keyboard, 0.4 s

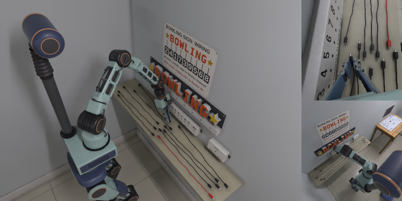R 128 1170 1061, 28 93 -22, -61 0 -79, 11. Base. Camera 1205, 0 68 73, 100 -1 0

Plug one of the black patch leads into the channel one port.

> a24 r29 w19 q22 x11
